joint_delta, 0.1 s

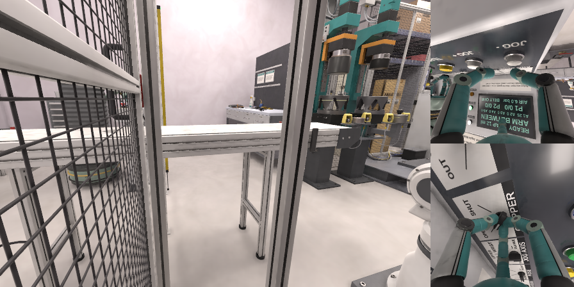R joints 67 20 -74 73 95 -105 -51, 604 -116 941, 12 0 -99, -69 72 -8, 7, tips 0 -16 146, 7 6 143, -6 6 143. L joints -2 35 -7 133 53 -83 -24, 463 251 969, 73 -24 -64, -3 92 -38, 91, tips 0 25 146, 21 -12 147, -96 -56 128. Torso joints 486. Base. Camera 903 -2443 1014, 25 94 -24, 97 -26 1

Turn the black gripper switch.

R506499493497504504707493t500509496i496495497m503495497 L499500500501500500500501t500500500i500500500m499500499 B500500500
